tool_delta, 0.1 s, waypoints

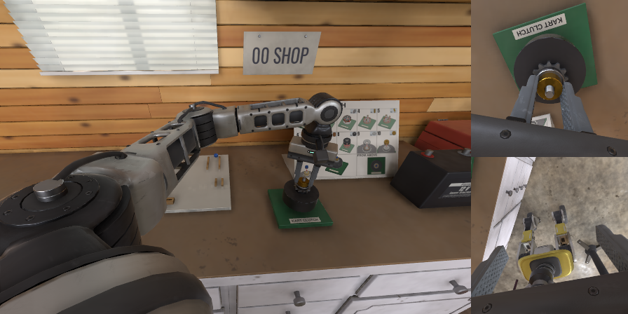R 285 23 15, 0 100 0, 64 0 -77, 110. L 199 335 397, 0 100 0, -90 0 44, 28. Base. Head 50 33. Camera 456, 0 54 84, 100 0 0

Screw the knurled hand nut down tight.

R500500500 L501500500500500500510 B500500500 E498499
